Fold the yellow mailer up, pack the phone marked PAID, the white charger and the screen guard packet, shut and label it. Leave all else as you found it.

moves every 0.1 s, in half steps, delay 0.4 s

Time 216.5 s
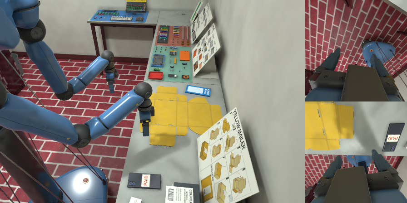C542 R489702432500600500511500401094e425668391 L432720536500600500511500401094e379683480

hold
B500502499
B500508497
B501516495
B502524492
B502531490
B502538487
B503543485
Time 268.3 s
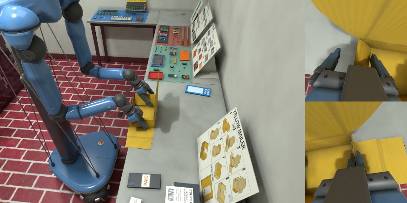C542 R489738465558581494490500400006e378695451 L498734522558581499489506401094e392695556

L500500500502500501460
L501500503500500500460
L501500507502500501468
hold
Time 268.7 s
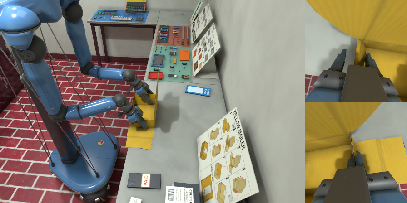C542 R490738466558581494491500400006e378695451 L498734522559581499489506401046e392695556

hold
hold
L502504501505500498500
L502510501
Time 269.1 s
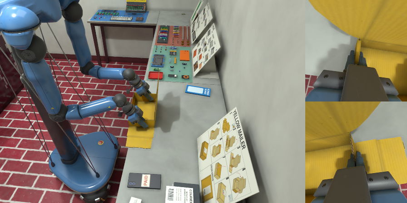C542 R490737466558581495491500400006e378695451 L498734522558581497489504401013e392695557

L502516501506500496500
L501522503507500495500
L501530503
L501538503
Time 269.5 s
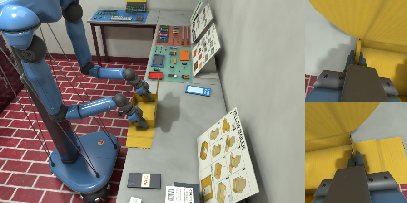C542 R490737466558581494491499400006e378695451 L498734522558581496489504401013e392695557

L501546503
L501548503
L498550504
L498550504
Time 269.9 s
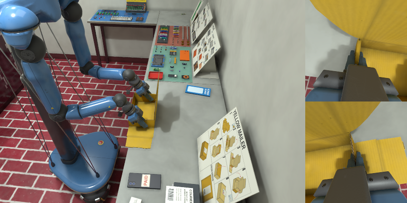C542 R489737466558581494490499400006e378695451 L498735522560580496489504401014e391695557

L498548504507498503500
L499538502505498504500
L499532502501498503510
L500530500503500504508
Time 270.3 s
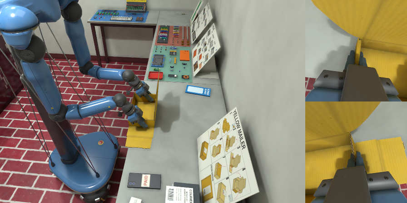C542 R489737466558581494490499400006e378695451 L498736522561579496489504401014e391695557

hold
hold
L500526500504500502500
hold
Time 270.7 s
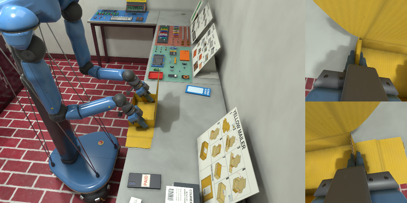C542 R489737466558581494490499400006e378695451 L498736522561579495489502401013e390695557

L503518499
L501512498500500500500
L499502497498500504500
L499494497496498505500
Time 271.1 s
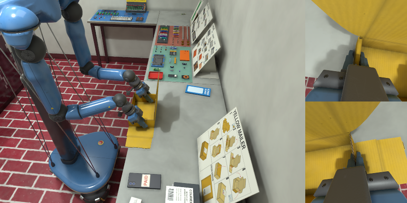C542 R489737466558581494490499400006e378695451 L498737522558581496489503401021e391695557

L499486497496500505500
L499486497
L500494500500500500500
hold
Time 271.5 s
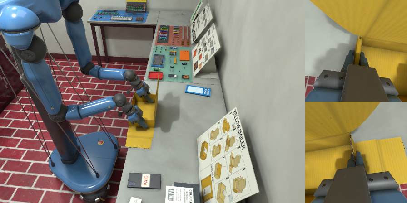C542 R489737466558581494491500400006e377695451 L497737522555583495489501401021e392695556

hold
L501500498500500500479
hold
hold
hold
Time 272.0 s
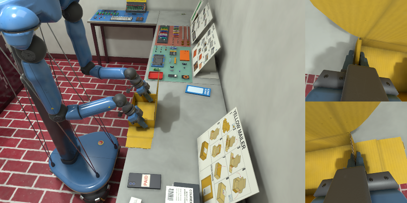C542 R489737466559581494491500400006e377695451 L497735522554584494489500401021e393695556

hold
hold
R501504498500500500520
hold
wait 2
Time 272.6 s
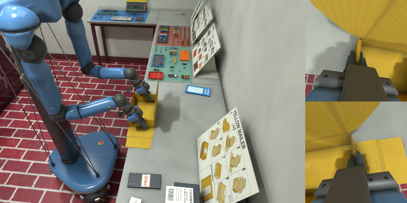C542 R489737465559581494491500400006e377695451 L497735522554584494489500401013e393695556

hold
R500502500
R497496501
R488464501
R479428503
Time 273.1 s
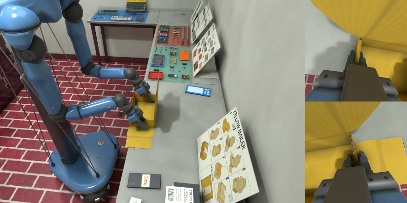C542 R490738465558581494490500400026e378695451 L497735522554584494489500401013e393695556

R474412503
R474414494499500497540
R475444450492506489540 L496500500
R472478402484512483540 L493500501
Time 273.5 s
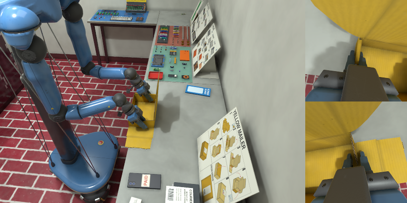C542 R488732465558581494491500400026e376695451 L497735521554584494489500401013e393695556

R460496385478514481540 L491500500
R445502393477512484540 L491500500500502500500
R423512412474506490540 L491500500
R409522427474502494539 L493500501
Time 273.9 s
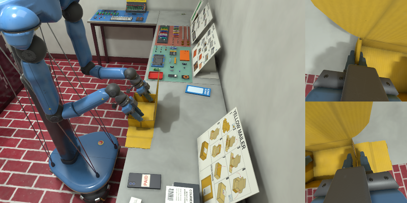C542 R482718458562577489488496401026e368695449 L497735522554584494489500401013e392695556

R410532439474500499500
R422546449474498503500 L497500501
R451578468476492508500
R483598485477486511500
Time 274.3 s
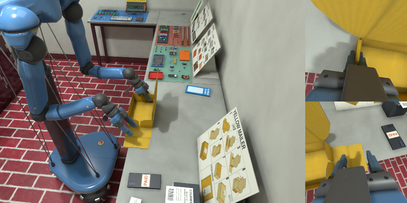C542 R468720437568568473481481404067e346690450 L495735522554584493488500401013e390695557

R510578489486490506500
R525544485496496503500
R528544478
R537546473
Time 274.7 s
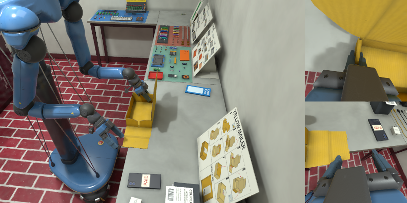C542 R455733428568564464486463408094e336686453 L494735522554584493488500401013e390695557

R535526473 L508514497
R534500476
R536472484
R536450499
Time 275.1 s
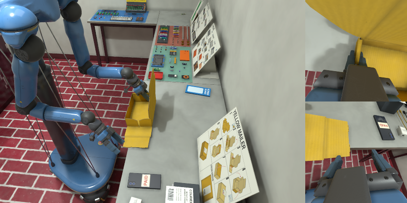C542 R457738427571563467491462408092e340687456 L493733522557582493488499401014e389695558

R527432522
R517422544
R510428562
R511442565
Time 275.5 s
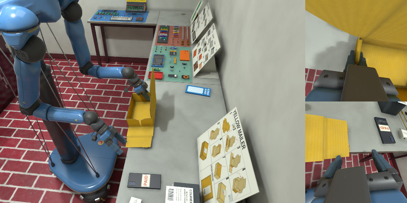C542 R462734426568565467492461408094e344689454 L495734522552585495491500400014e391695557

R505488513
R497534452
R487562416503500504500
R481564406508504506500
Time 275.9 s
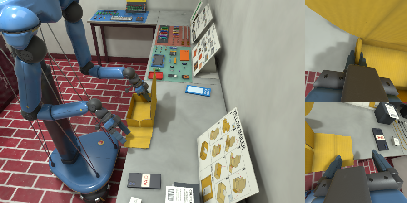C542 R465719436568564464490459409094e348690446 L495734521554584493488500401013e391695557

R485540411519508516500
R494512424528510525500
R505498449532508522500
R507494472528504516500
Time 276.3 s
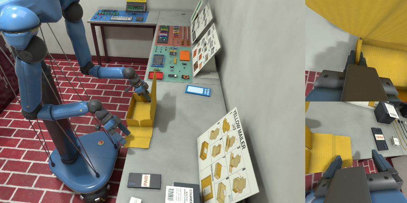C542 R464727425566566464490460409094e346690455 L495734521553584494488500401013e391695557

R503494488518502509500
R502496496
R500498500501500503500
hold
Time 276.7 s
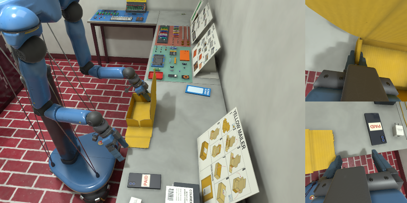C542 R464730411554581476489478403094e361693458 L495734522553585494488500401013e391695557

R503500499
hold
hold
hold
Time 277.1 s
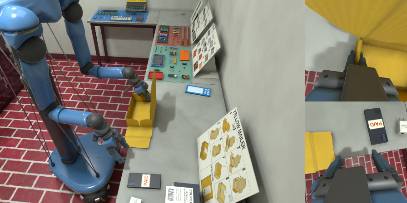C542 R463729411551584480490483402094e364694457 L495734522553584493488500401013e391695557

R499500502
R496498503
hold
R500500500
hold
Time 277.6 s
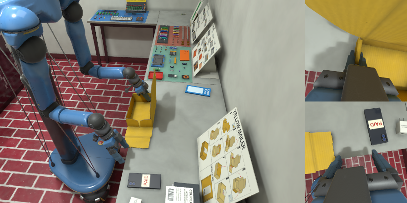C542 R464729410551584480490483402094e364694457 L495734522553584493488500401013e391695557

hold
L499506502501500498510
L499506502501500498508
hold
L502504501
R490498515494500495500
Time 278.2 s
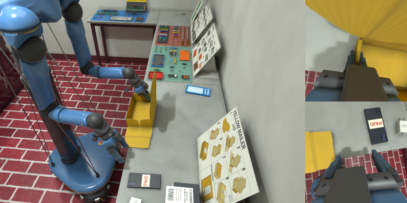C542 R463729411551584480490483402094e363694457 L495734522553585494488500401013e391695557

R471494546478496485500
R455490570468494478500
R451486574467494475500
R462486561473492478500
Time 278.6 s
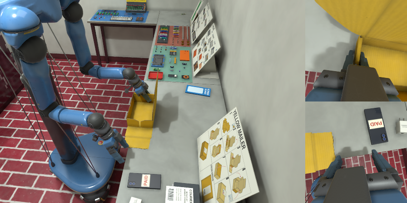C542 R463729412552583478489481402094e361693458 L495735522553584494488500401021e391695557

R481492535484494488500
R495500511494498495500
R501502503
hold
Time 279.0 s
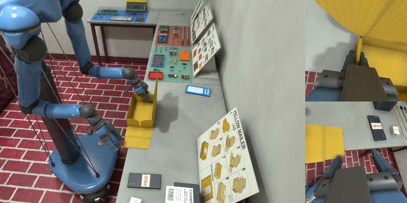C542 R453726426565567464489461408094e336685455 L494735522554584494488500401021e390695557

hold
hold
hold
L500500500500500500479
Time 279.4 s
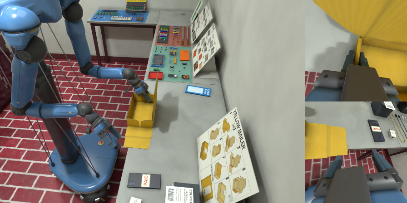C542 R453726428567564463489459409094e333684452 L495735522554584494488500401021e391695557

hold
L500500500
hold
R500502500
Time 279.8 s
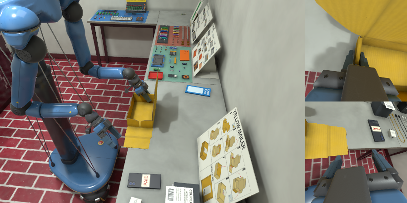C542 R453726428567564463489459409094e333684452 L495735522554584494488500401021e390695557

R499532497
R500568496500498500500
R501572498
R505556498
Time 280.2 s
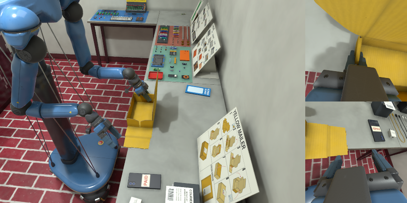C542 R453726428567564463489459409094e333684452 L495735522554584494488500401013e390695557

R525540490
R545528475
R541498480
R521464493
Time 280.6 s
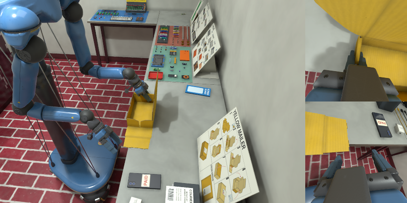C542 R453740427568564463490459409094e336685453 L495735522554584494488500401013e390695557

R513440506
R515432514
R518430527 L498500499500504500500
R518428542
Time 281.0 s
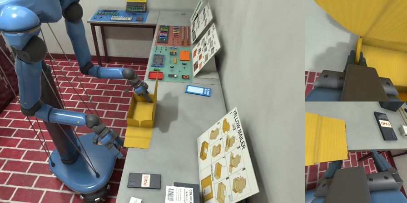C542 R461740424568564463490459409094e343688455 L495735522554584494489500401013e391695557

R518430560
R515438571
R507476528
R499524466
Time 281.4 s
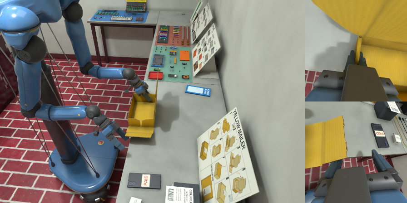C542 R464725429567564464490459409093e344689451 L495735522554584495491500400013e391695557

R491556422504502502500
R482566405508504506500
R485546406516508512500
R494516420525512521500
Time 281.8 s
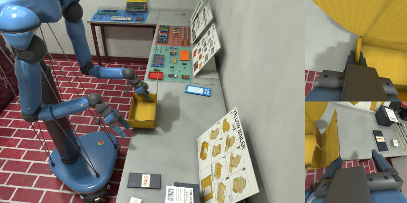C542 R465720434567564464491459409094e346690448 L495735522554584495491500400013e391695557

R502498445531510524500
R506494469531506519500
R504494487521504512500
hold
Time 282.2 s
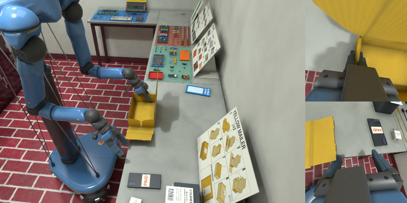C542 R462730415559575469490469405094e353691459 L495735522554584494489500401013e391695557

R500500500502500501500
R500500500
hold
hold
